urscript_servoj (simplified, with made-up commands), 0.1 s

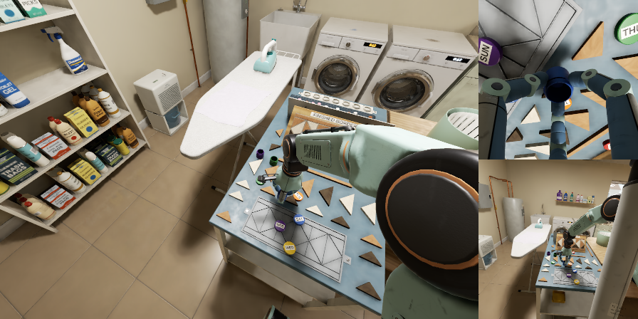R joints -38 31 95 -9 45 30, 400 327 65, 2 1 -100, 97 25 2, 28, tips 0 -21 145, 19 11 146, -21 12 146. Torso joints 202. Base. Camera 38 256 665, 51 38 -77, 60 -80 0
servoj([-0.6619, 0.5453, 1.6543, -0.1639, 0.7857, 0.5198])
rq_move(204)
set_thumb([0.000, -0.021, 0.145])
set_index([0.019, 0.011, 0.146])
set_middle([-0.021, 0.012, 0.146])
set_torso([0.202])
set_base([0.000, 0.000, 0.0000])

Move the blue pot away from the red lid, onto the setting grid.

servoj([-0.7235, 0.5333, 1.7295, -0.1673, 0.7557, 0.5552])
rq_move(230)
set_thumb([0.000, 0.000, 0.134])
set_index([-0.008, -0.005, 0.128])
set_middle([0.007, -0.003, 0.129])
set_base([0.000, 0.000, -0.0001])
